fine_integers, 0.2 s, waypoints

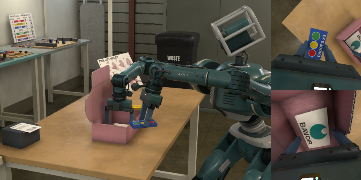R 562 -186 43, 2 2 -100, -70 71 0, 106. L 578 85 149, 25 -5 -97, -19 -98 0, 53. Base. Camera 1288 1377 660, -45 -86 -25, -89 46 1
56166,-18566,4349,-11833,28812,131,10573,57846,8528,14886,30740,-2904,3951,5275,0,0,0

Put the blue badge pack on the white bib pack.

54683,-19326,8823,-11990,28855,138,10273,57843,6949,14583,30754,-2885,4002,4289,18,-1,-3
